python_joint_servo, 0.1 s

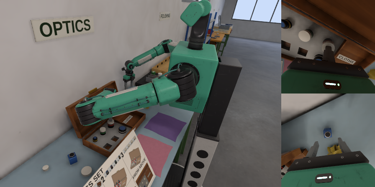R joints 80 61 -107 98 -99 65 -121, 551 -391 131, 1 0 -100, -34 -94 -1, 68. L joints 69 24 -101 98 -112 74 -93, 506 52 86, 0 0 -100, 14 -99 0, 0. Torso joints 776. Base. Camera 46 898 829, 25 -84 -48, -95 -32 6
right.servo_j([1.401, 1.063, -1.866, 1.709, -1.730, 1.136, -2.104])
right.gripper.move(0.068)
left.servo_j([1.206, 0.425, -1.754, 1.710, -1.962, 1.298, -1.627])
left.gripper.move(0.000)
torso.move(0.776)
base.move(0.000, 0.000, 0.000)

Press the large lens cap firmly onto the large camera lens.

right.servo_j([1.403, 1.058, -1.865, 1.702, -1.724, 1.139, -2.109])
left.servo_j([1.189, 0.420, -1.764, 1.686, -1.972, 1.279, -1.637])
torso.move(0.775)
